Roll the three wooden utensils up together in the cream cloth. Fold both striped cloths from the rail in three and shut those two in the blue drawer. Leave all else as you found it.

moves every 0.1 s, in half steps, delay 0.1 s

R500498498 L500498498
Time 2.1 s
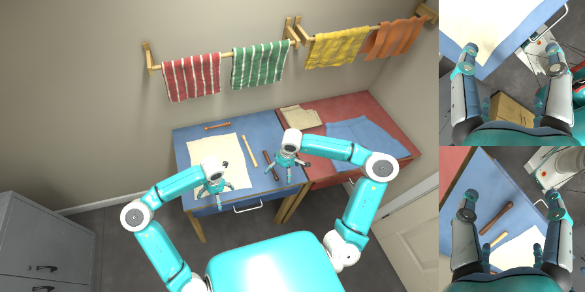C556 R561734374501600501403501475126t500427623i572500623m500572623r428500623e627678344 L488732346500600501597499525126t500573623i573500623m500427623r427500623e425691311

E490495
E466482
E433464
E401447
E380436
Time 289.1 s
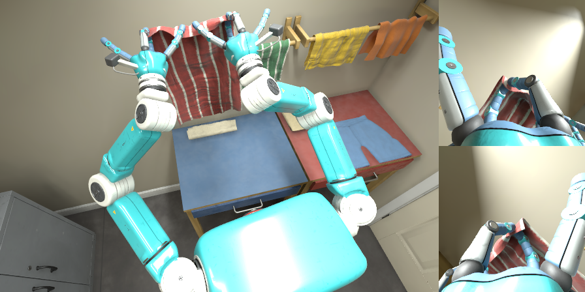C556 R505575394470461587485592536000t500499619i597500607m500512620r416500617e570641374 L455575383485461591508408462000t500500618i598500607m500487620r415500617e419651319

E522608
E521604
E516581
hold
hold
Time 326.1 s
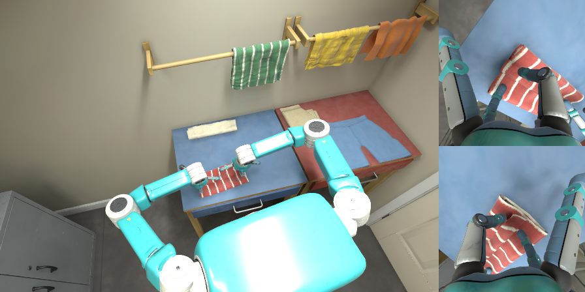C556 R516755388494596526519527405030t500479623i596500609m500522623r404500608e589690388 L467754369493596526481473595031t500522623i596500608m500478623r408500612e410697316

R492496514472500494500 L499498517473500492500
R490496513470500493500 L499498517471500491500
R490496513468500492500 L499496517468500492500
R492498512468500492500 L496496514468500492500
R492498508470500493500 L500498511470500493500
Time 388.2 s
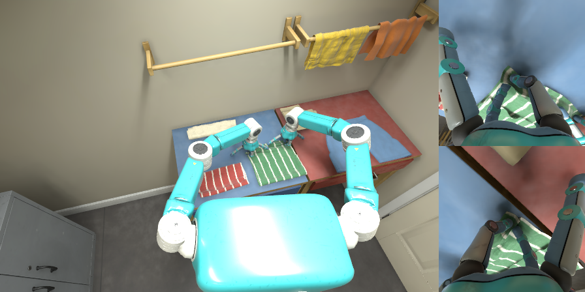C556 R580765428500600500519500402003t500493624i596500609m500510624r404500609e621683375 L530763414500600500481500598001t500504623i596500608m500490623r404500609e474696369

Rt500502499m500497499 Lt500491495i498500502m500513493r501500501
Rt500509495i498500502m500487493r502500502 Lt500485490i496500504m500522486r503500503
Rt500516490i495500504m500478486r505500504 Lt500481487i495500504m500526482r506500505
Rt500520487m500474481 Lt500482488i495500504r507500505
Rt500519487i495500504m500474482r505500504 Li495500504r506500504
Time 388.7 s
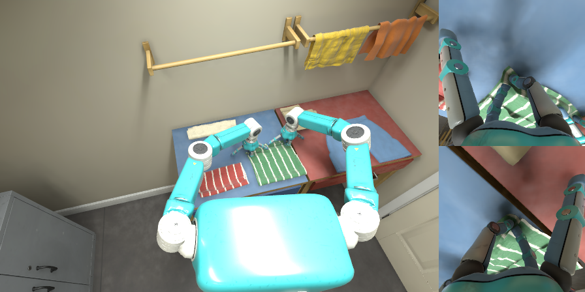C556 R580765429500600500519500402000t500495624i594500610m500508624r405500610e621683375 L530763414500600500481500598000t500503623i594500611m500491623r407500611e474696370

Ri495500504r505500504 Li495500504r505500504
Ri495500504r505500504 Li494500504r506500504
Ri494500504r506500504 Li494500504
Ri494500504r506500504 Li494500504
Ri495500503r505500503 Li494500503r504500502
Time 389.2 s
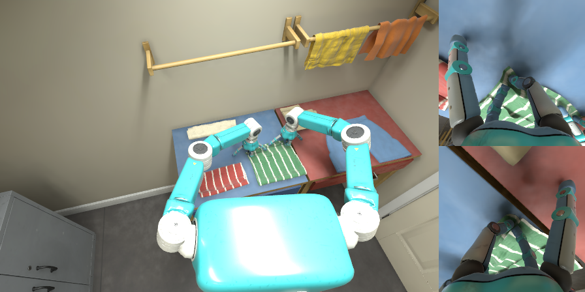C556 R580765429500600500519500402000t500495624i587500616m500508624r413500616e621683375 L530763414501600500481500598000t500502623i585500617m500491623r416500618e474696369

Ri495500503r505500503 Li496500502r504500502
Lr504500502
Ri497500502r503500502 Li497500502r504500502
Li496500502r504500502
R502502498 L500502498i497500501
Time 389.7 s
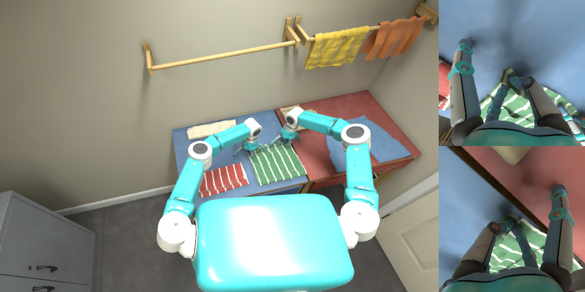C556 R580765429500600500519500402000t500495624i580500620m500508624r420500620e621683375 L530763414501600500481500598000t500502623i579500621m500491623r422500621e474696369

R502498496500500500500i500500499 L500498498500500502500i499500500
R502490496502500500500i501500499r499500499 L500490496502500502500i499500500
R501480494i500500499 L501482494r501500500
R501470492504500502500i497500501r500500499e512472497 L501474492504500502500
R503466490506500501500r502500501e519468492 L503470488506500501500
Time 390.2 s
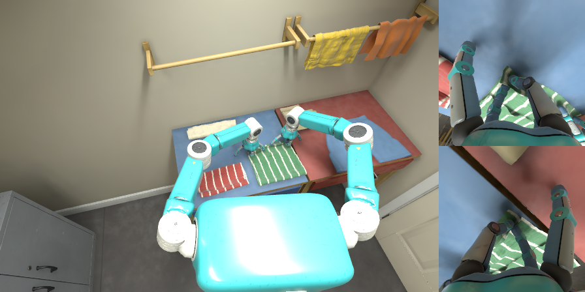C556 R580763428500600501519501402000t500495624i579500620m500507623r420500620e622682375 L530761414500600501481499598000t500502623i576500622m500491623r424500622e473695370

R505466486508500501500i497500502r503500501 L503468486508500501500
R504468484508500501500i498500501r504500502 L504468484508500501500
R506472479510500503500 L506472481510500503500
R508474477512500503500 L508474479513500505500
R508476475512500503500 L508476477513498505500e496474504
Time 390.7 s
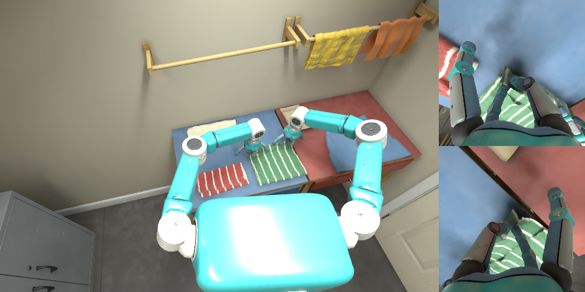C556 R581755424498599510519510402000t500495624i575500622m500507623r424500622e629674372 L531754410497599510481490598000t500502623i576500622m500491623r425500622e469690371

R508478477512500503500 L508478475513498505500
R508482479510500503500 L506482477511500505500
R506486481508498503500 L506486483508500503500
R503492486 L503492490
R501496494502500500500 L501496494
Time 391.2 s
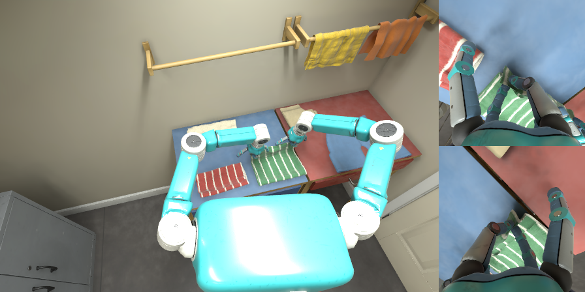C556 R583751419495598520519520404000t500495624i575500622m500507623r424500622e637669367 L533749405494598519481480596000t500502623i576500622m500491623r425500622e469685372

R500498498
hold
hold
R501496492504500502500 L501494492504500502500
R503494486506500501500 L503492488508498503500
R508492479510500501500 L506492479511498505500
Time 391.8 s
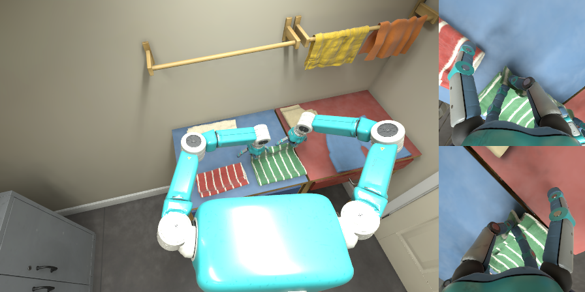C556 R583750419494598521519522404000t500495624i575500622m500507623r424500622e638669366 L533749405493598520481479596000t500502623i576500622m500491623r425500622e469685372

R510492477512498503500 L508492473513498505500
R509494471514498503500e524484480 L509494471515498507500
R509496467516498502500e528488477 L511494469515498507500
R509496467516498502500 L511496467515498507500
R511500469516500504500 L509500469515496507500
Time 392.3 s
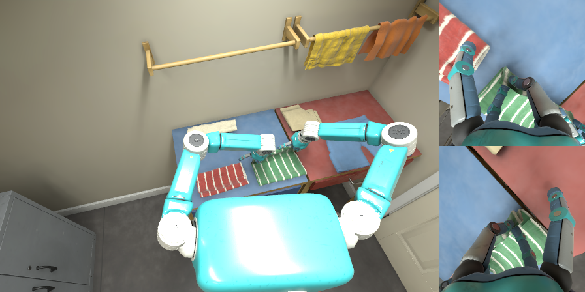C556 R585749412492594532520533408000t500495624i575500622m500507623r424500622e645666361 L535748399488594531481467592000t500501622i576500622m500491623r425500622e472682372

R511506469514500503500 L509506469515496507500
R511510469514498503500 L509508469515498507500
R509512469514498503500 L507510471515498507500
R509516469512498503500 L507514471513496505500
R510516473512498503500 L507516471511496505500
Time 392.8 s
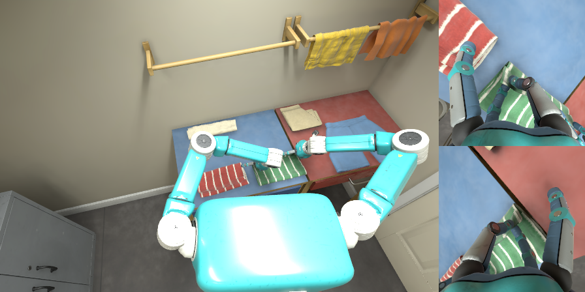C556 R588751405489588545519547414000t500495624i575500622m500507623r424500622e652669355 L537750391481588544481453586000t500501622i576500622m500491623r425500622e478682370

R510516475512500503500 L508516473511498505500
R508518473510500501500 L508516473511500505500
R508520475510500501500 L506518475511500505500
R506520479510500501500 L506518479508498503500
R506518481508500501500 L506516481508498503500
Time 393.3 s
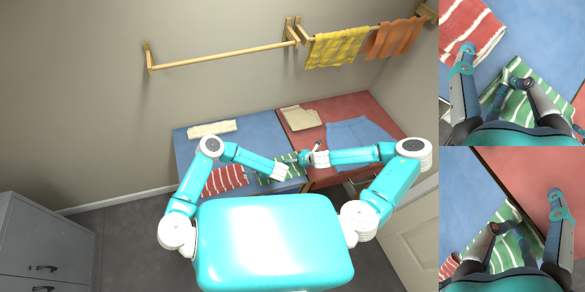C556 R589756398486583554519556419000t500495624i575500622m500507623r424500622e657675351 L539755384477582552481444581000t500501622i576500622m500491623r424500622e485685368

R505514486506500501500 L503514486
R503510490 L501510490504500502500
R501504494502500500500 L499504494
hold
hold
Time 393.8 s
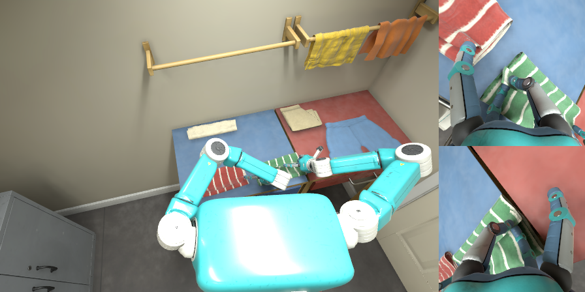C556 R590760395485580558518560422000t500495624i575500622m500507623r424500622e659679350 L540758382475579556482440578000t500501622i576500622m500491623r424500622e489687367

hold
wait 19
R500498496498500500500 L502498498498500500500
R501498494 L502498498496500498500
R503498492496500498500 L502498496496500498500
R503498488494500499500 L499498494494500499500
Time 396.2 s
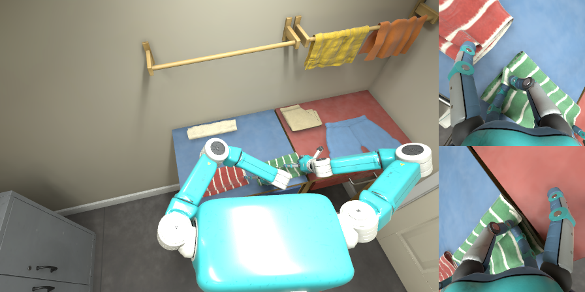C556 R591760394485581557518559422000t500495624i575500622m500507623r424500622e659679350 L540759381475580554481441579000t500501622i576500622m500491623r424500622e488688367

R503498488492500499500 L499498494492500499500
R503498488492500497500 L499498494492500499500
R503498492494500497500 L502498496494500499500
R503498492496500498500
L500498498
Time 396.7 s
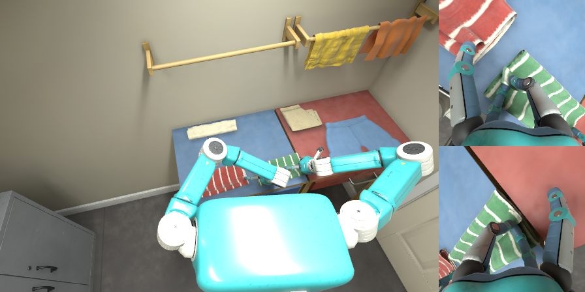C556 R591760392487584552519554418000t500495624i575500622m500507623r424500622e658677350 L540759380477584549481447582000t500501622i576500622m500491623r424500622e487688367

hold
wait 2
Rt500516489i502500499m500479485r498500499 Lt500487491i502500499m500523485r498500499
Rt500503495i510500495m500493493r490500495 Lt500500497i509500495m500510493r491500495
Rt500488499i515500491m500509499r485500491 L500498498498500498500t500515500i518500489m500494498r487500493
R500496498498500500500t500484500i517500489m500515501r485500490 Lt500520501i515500491m500487500r484500490
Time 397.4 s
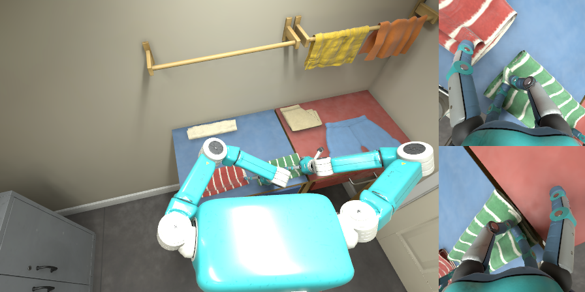C556 R592760391487585552519553418000t500494623i581500619m500507622r419500620e659677350 L540759380477584549481447582000t500503622i580500619m500491623r420500619e487688367

Rt500483500m500517502r488500491 L500496496t500519501i510500493m500485501r487500491
R500496498t500491501i508500494m500511502r492500493 Lt500510501i506500495m500490502r491500493
Rt500497500m500504500r495500496 Lt500503500
R500496496498500500500t500501500m500501500 L500496498498500500500t500499500
R500494496t500501500 L502494498
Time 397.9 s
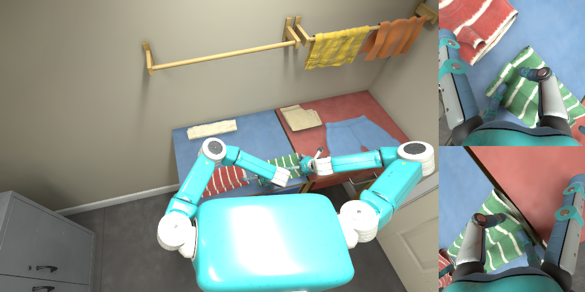C556 R592760391487585551519552417031t500477623i596500609m500522623r404500608e659677350 L540759380477585548481448583031t500523623i595500609m500478623r404500608e486688367

R502494498498500498500 L502494498498500498500
R502494498496500498500 L502494496496500498500
R500492496496500498500 L500492496496500498500
R500490496496500498500 L500492498496500496500
R500490496494500499500 L500490498496500496500
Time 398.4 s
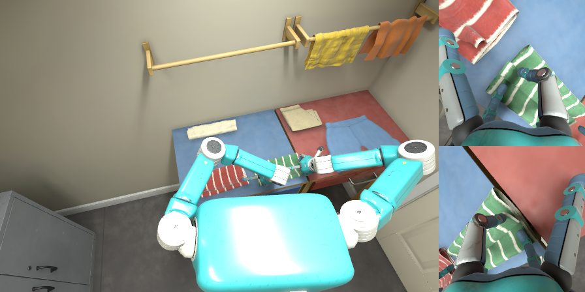C556 R592759391488587548520549415030t500478623i596500609m500522623r403500608e658675350 L541758379478587545480451585030t500522623i596500609m500478623r403500608e485688368

R500490498 L500490498496500498500
R500486500494500499500 L500488498494502499500
R500480500486500497500 L500480500486502495500
R498474504478502496500 L498472502477502492500
R495470507473502494500 L497470506473502490500
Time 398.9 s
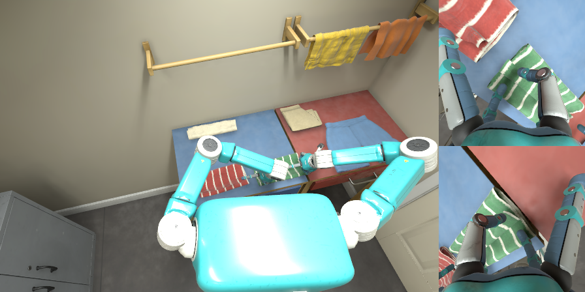C556 R592756390490591539521541411030t500478623i596500609m500522623r403500608e657671350 L541754379482591537479460589030t500522623i596500609m500478623r403500608e482686369

R495470509471502493500 L499472508473504490500
R497480510471502493500 L499482508471504491500
R495490511469502495500e466484527 L497492508469502493500
R495496511469502493500 L497498508469500493500
R495498511469502493500 L499498510471502491500
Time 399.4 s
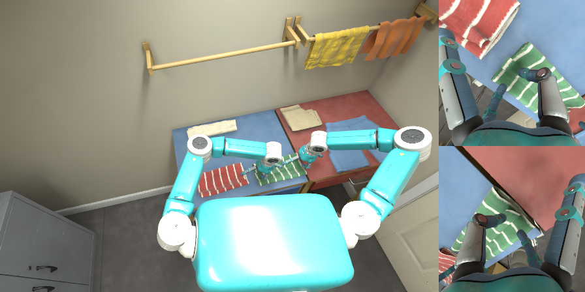C556 R591752393497599513520514403030t500478623i596500609m500522623r403500608e651664356 L540750381490599511480487597030t500522623i596500609m500478623r403500608e474687371

R495498513471502493500 L499500510471502491500
R493500513471502493500 L499500510471502491500
R493502513469502493500 L499502512471502491500
R493504515469502493500 L499504512471502491500
R493506515473502492500 L499506510473502492500
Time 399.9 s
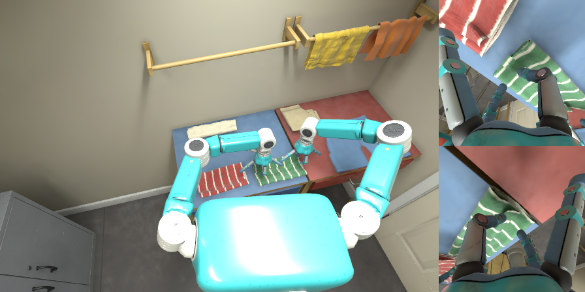C556 R590753396504599485519484403030t500478623i596500609m500522623r403500608e641666364 L540751383499599484481516597030t500522623i596500609m500478623r403500608e472693371

R495506513477500494500 L501506510475500494500
R497504508482500496500 L501506508482500496500
R497504506486502497500e473508515 L500502504487500495500
L500500500
L498498500498500500500
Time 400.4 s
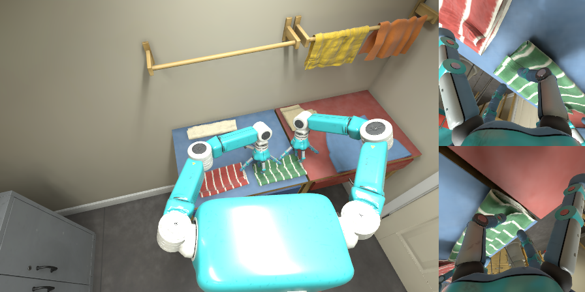C556 R589755399508594467516466407030t500478623i596500609m500522623r403500608e632671370 L540753385504594466483534593030t500522623i596500609m500478623r403500608e474697369

L500498498
hold
L500498498
R500502498 L498502498
R500508498498500498500 L498508498
R498514498 L496514498498500498500
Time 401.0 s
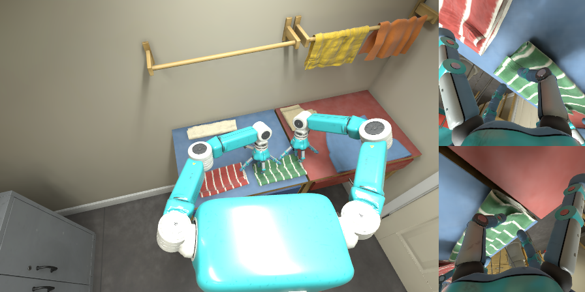C556 R589755399508594467516466407030t500478623i596500609m500522623r403500608e631671371 L540753385503594466483534592030t500522623i596500609m500478623r403500608e475697369

R496516498 L496518498
R498518498498500500500 L496516496496500498500
R498516498496500500500 L498514496
R500512496 L499512494498500500500
R501508492 L501508492
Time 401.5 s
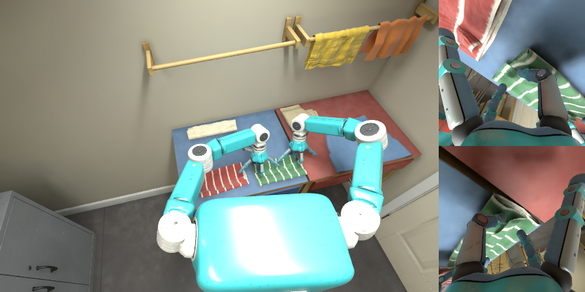C556 R588760398509593464516463408030t500478623i596500609m500522623r403500608e629675372 L539758385504593463484537592030t500522623i596500609m500478623r403500608e474700368

R503504488500500498500 L503504488
R503502486 L503500486
R504498484 L502498484
R504498482 L502498484e494496503
R504496482 L504498482
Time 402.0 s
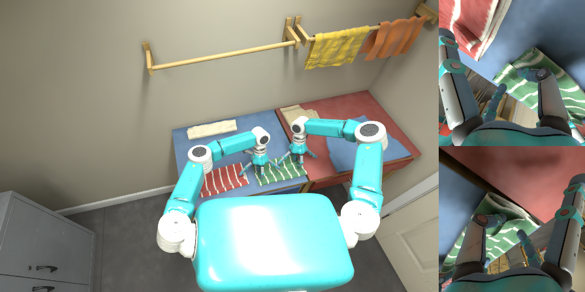C556 R589762396509593464516463409030t500478623i596500609m500522623r403500608e630676371 L540760382504593463484537591030t500522623i596500609m500478623r403500608e474702368

R504496482 L504496482
R506496479 L504496482
R506498479 L504496482
R504498480 L504498480
R504498480 L504498480
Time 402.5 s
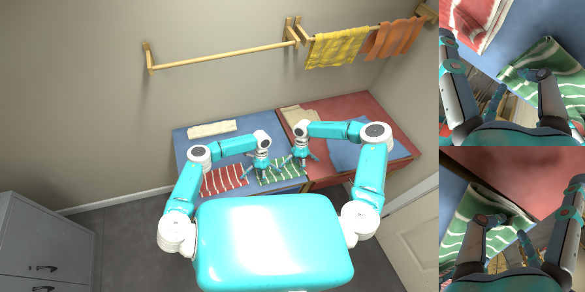C556 R590761391509593464516463409030t500478623i596500609m500522623r403500608e633675370 L541760378504593463484537591030t500522623i596500609m500478623r403500608e473702369

R506496479 L504496482
R506496479 L506496481
R504496480e506490495 L504496482
R504496482 L504496482
R504494482 L504494484
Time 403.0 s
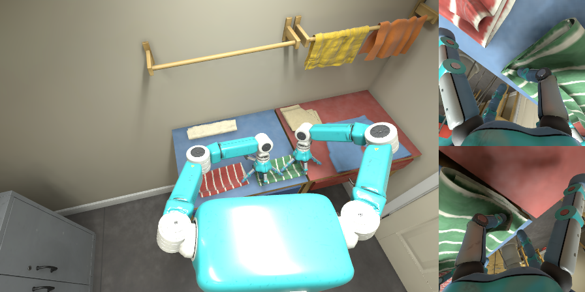C556 R592761386509593464516463409030t500478623i596500609m500522623r403500608e636673368 L542760373504593463484537591030t500522623i596500609m500478623r403500608e472702368

R504494480 L504492482
R504492480 L504492482
R504490482 L504492484
R504490484 L505490486
R505488486 L505488486
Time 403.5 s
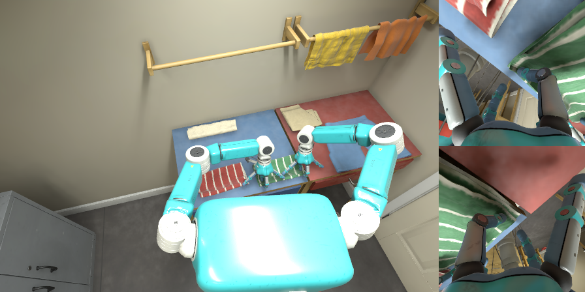C556 R593760381509593464516463408030t500478623i596500609m500522623r403500608e639671366 L543759369504593463483537591030t500522623i596500609m500478623r403500608e471703369

R503486488 L503486486
R501486488 L501486488
R501488490 L501488490
R501490494 L501490492
R502494496
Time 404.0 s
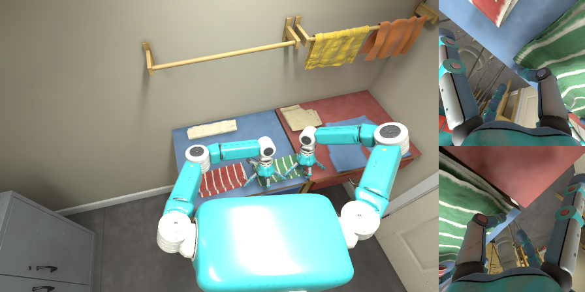C556 R593758378509593464516463408030t500478623i596500609m500522623r403500608e641669364 L544756366504593463484537592030t500522623i596500609m500478623r403500608e471702369

hold
hold
hold
B497500501
B489500507
B478500517
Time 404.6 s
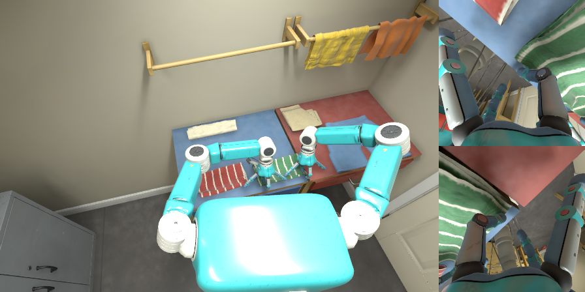C556 R594757377509593464516463409030t500478623i596500609m500522623r403500608e641669364 L544755365504593463484537591030t500522623i596500609m500478623r403500608e471702368

L501496494500500500500 B466499528
L500496494 B455499536
R498496498 B446500542
B440500549
R500496498500498500500 L500496498 B436500557
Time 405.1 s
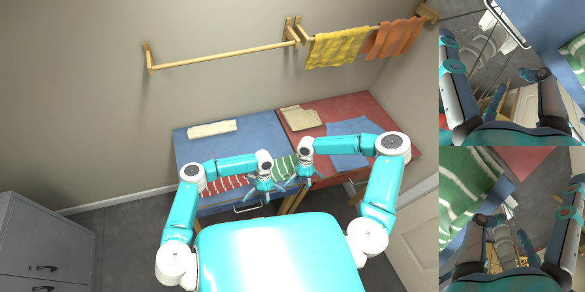C556 R589757362512593465523463410030t500478623i596500609m500522623r403500608e638669352 L540755346507593463477537590030t500522623i596500609m500478623r403500608e468702344

B435500561
R500498500 B435500564
B438501564
B444502561
B452502558
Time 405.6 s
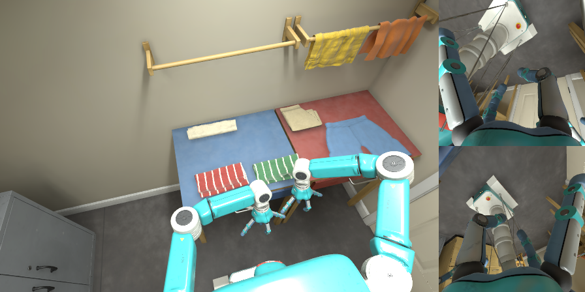C556 R582757336517593467536463415030t500478623i596500609m500522623r403500608e632669334 L537755313512593465464537586030t500522623i596500609m500478623r403500608e465702301

B461503553
B473504544
B485505537
hold
R500500502
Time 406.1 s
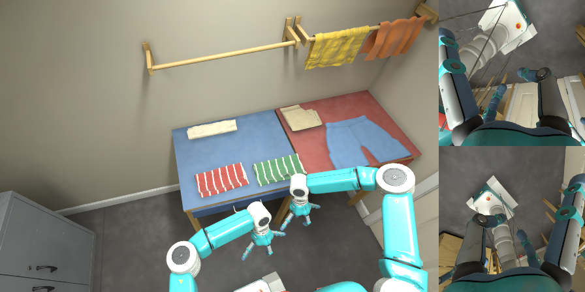C556 R577757323521593469545463419030t500478623i596500609m500522623r403500608e627669326 L534755296516593466455537581030t500522623i596500609m500478623r403500608e464702276

R504498499 L502498500
hold
hold
hold
hold
